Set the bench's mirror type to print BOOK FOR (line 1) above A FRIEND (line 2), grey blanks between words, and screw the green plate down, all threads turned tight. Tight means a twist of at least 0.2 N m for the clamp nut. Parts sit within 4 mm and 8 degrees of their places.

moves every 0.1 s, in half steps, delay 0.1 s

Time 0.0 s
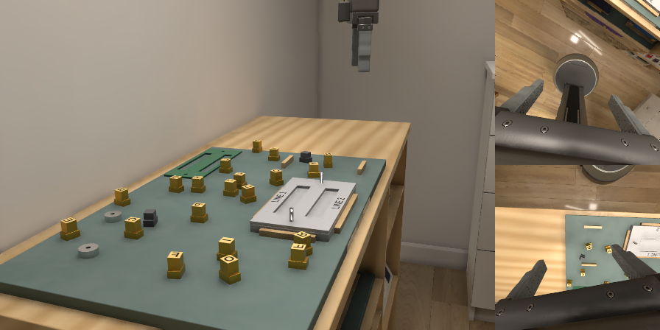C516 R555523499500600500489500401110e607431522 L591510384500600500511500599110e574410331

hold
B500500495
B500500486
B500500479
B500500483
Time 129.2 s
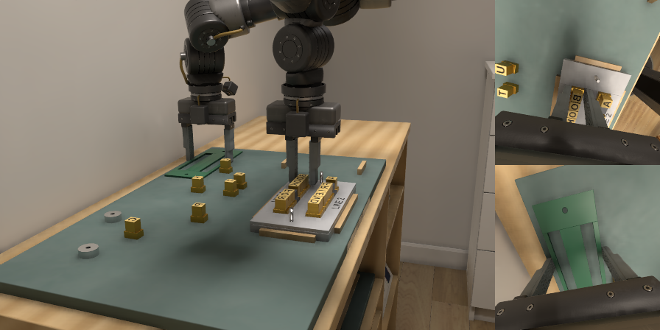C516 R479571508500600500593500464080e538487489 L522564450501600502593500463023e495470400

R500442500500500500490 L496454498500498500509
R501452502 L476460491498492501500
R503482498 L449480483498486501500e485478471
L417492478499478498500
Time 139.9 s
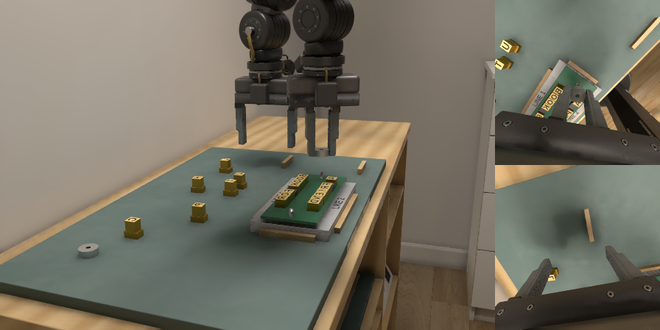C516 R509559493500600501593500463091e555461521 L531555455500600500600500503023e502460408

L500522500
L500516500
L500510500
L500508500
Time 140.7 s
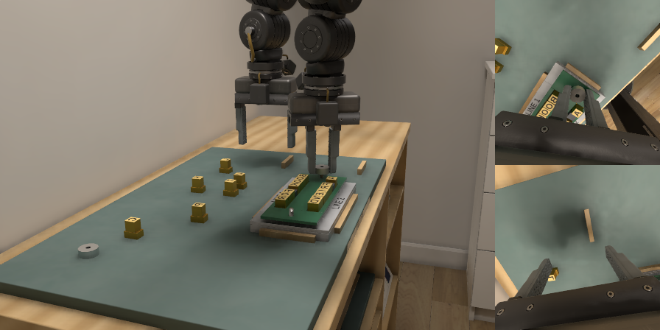C516 R509559493500600501593500463091e555461521 L531562455500600500600500503023e502466409

hold
L500502500
L500506500
hold
L502504499
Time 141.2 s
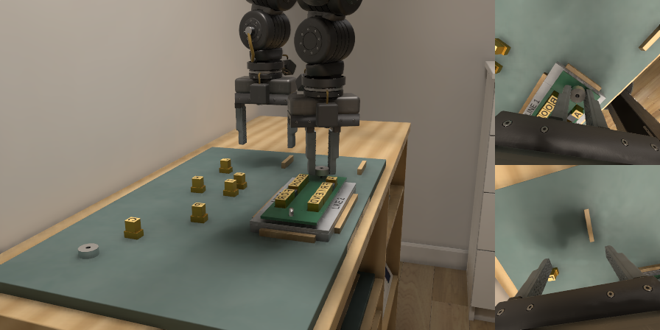C516 R509559493500600501593500463091e555461521 L531563455500600500600500503023e502466409

hold
L500500500500500500510
L500500500500500500507
hold
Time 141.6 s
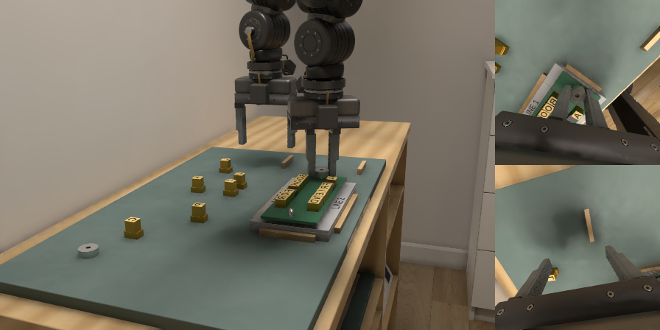C516 R509559493500600501593500463091e555461521 L531563455500600500600500503030e502467409

hold
L500496500
L502478499
L496462495
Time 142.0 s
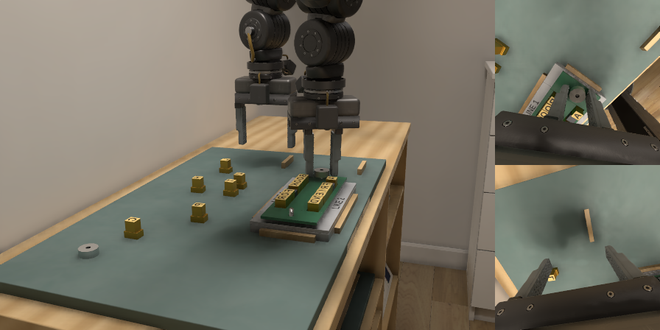C516 R509559493500600500593500463091e555461521 L531562455500600500600500503030e502465409

L474470482500498500500e486468475
L449484466500492500500e469480456
L420492448500488500500e449492430
L400494435502486499500e444492414
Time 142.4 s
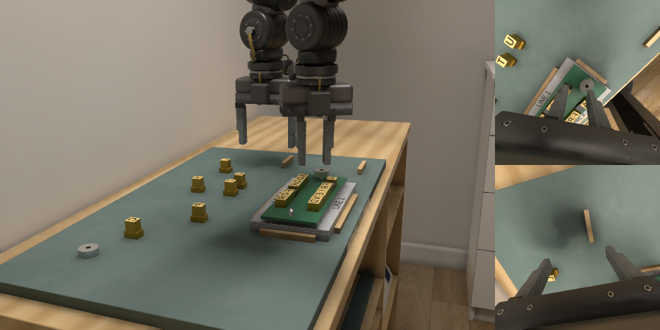C516 R509559493500600500593500463091e556461521 L525557452499600500600501505030e498461403

L393496429500484500500e449492410
L394496427500482500500e456494410
L394498427500482500500e462496411
L393500429500484500500
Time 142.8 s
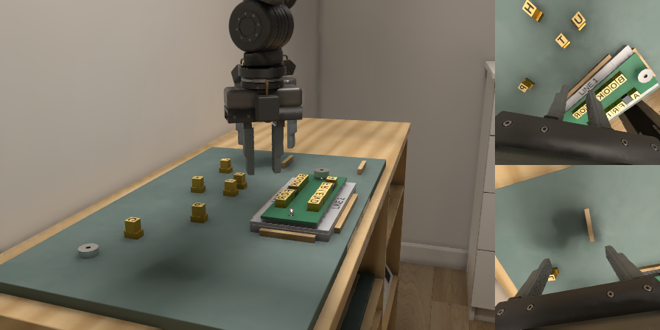C516 R509559493500600501593500463091e556461521 L503556437500600501598500517030e487460384

L391502430498484501500
L393504429498484501500
L393506429500484500500
L394508430500484500500e490504447
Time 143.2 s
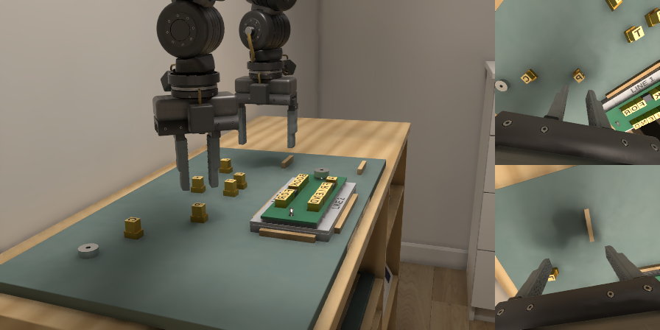C516 R509559493500600501593500463091e556461521 L476556420500600500595500531030e480461362

L394510430498482501500
L396510433498484501500
L414512443500488500500
L436512456500490500500
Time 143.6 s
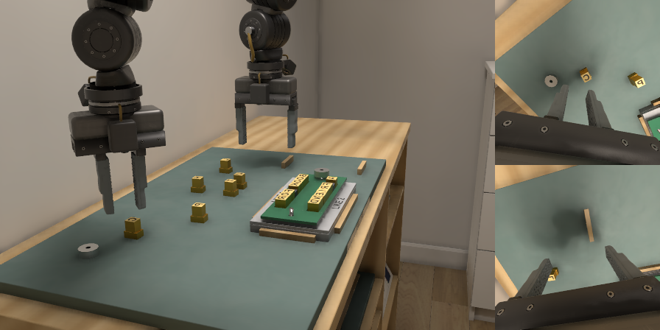C516 R509559493500600501593500463091e556461521 L456558407500600500591500541030e479462356

L467506477500494503500
L490500493500498503500
hold
hold
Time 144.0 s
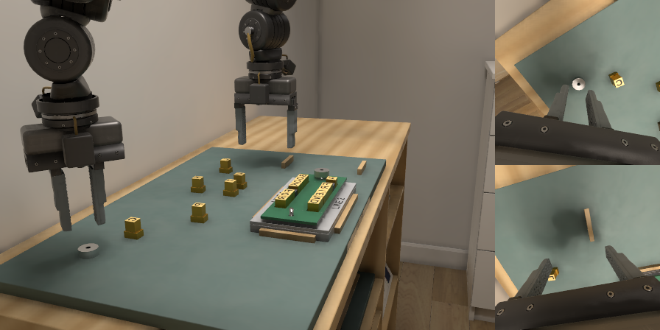C516 R509559493500600501593500463091e556461521 L447560401500600500589500545030e479465354

hold
hold
L501520502500502500500
L502536503
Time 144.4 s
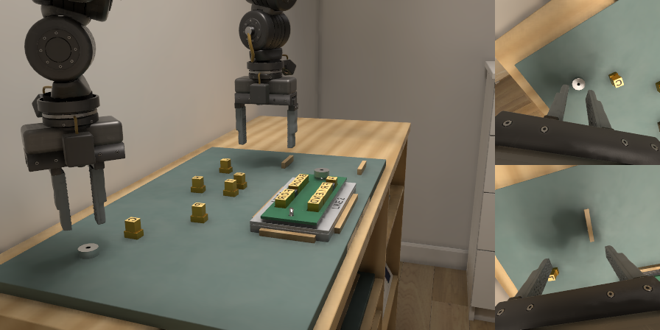C516 R509559493500600501593500463091e555461521 L447560401500600500589500545030e479465354

L502540503
L500532503
L500524500
L500516500
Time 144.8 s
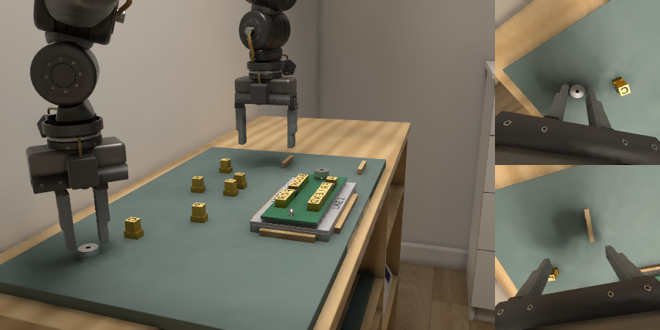C516 R509559493500600501593500463091e555461521 L447568401500600500590500544030e478471356

L503510500e501500504
L501506502500502500470
hold
hold
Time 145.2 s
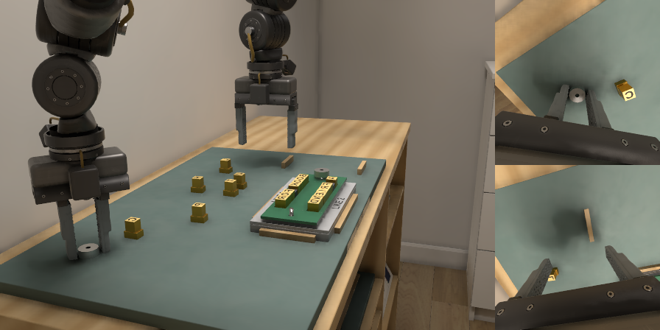C516 R509559493500600501593500463091e556461521 L447570401500600500590500544030e478471357

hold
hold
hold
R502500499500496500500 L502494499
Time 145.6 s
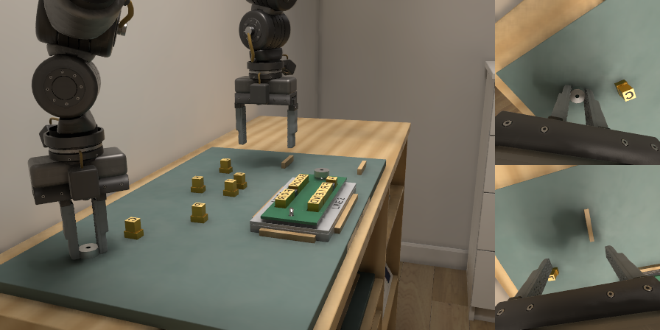C516 R509559493500600501593500463091e556461521 L447570401500600500590500544023e478471357

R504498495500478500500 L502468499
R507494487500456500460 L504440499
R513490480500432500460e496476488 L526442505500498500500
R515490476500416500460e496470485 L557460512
